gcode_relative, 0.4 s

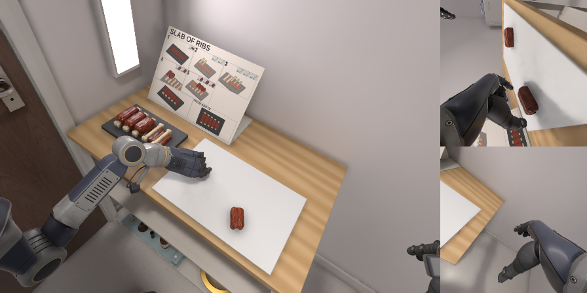R 445 -390 261, 0 0 -100, 100 0 0, 96, tips 15 -12 123, 21 106 124, 4 106 125, -13 107 122, -28 104 102. L 535 133 53, 76 11 -64, -14 99 0, 51, tips 15 -2 125, 15 -93 126, 6 -43 74, -10 -40 66, -21 -39 60. Base. Camera 155 -128 669, 59 29 -75, 56 -82 12

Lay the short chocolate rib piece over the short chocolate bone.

T2 G91 G1 X0.2 Y1.4 Z-22.1 A0.1 B0.0 C0.5 S54.3
T2 M100 (thumb) 0.1 7.5 -0.7
T2 M100 (index) 0.0 -6.9 -0.7
T2 M100 (middle) 0.0 -0.1 1.0
T2 M100 (ring) 0.0 0.2 1.2
T2 M100 (little) 0.0 1.0 1.0
